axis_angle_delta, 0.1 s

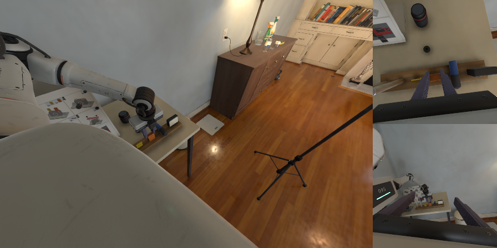R 434 -165 1195, 3 100 -7, 94 -5 -34, 128. L 321 435 864, 4 27 -96, 99 -13 0, 33. Base. Head 38 48. Camera 132 49 1360, 53 41 -74, 62 -79 0

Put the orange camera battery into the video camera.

right position: 0.0 0.0 0.0
left position: 0.0 0.0 1.8; rotation: 0.09 -0.36 0.93 0.1; gripper: 2.3
base: 0.0 0.0 0.0
